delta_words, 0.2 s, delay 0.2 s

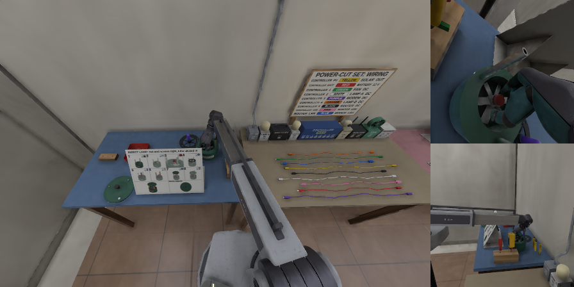R -55 807 659, -11 98 18, -46 11 -88, 22, tips 15 19 122, 15 75 123, 6 36 86, -9 31 79, -18 32 70. Base. Camera 893, 0 77 64, 100 0 0

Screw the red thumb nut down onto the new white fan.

R up 1 tipnear 1 ccw 11 tipright 1 close 13t500508500i501490499m500500500r500500499l500500500 B500500500
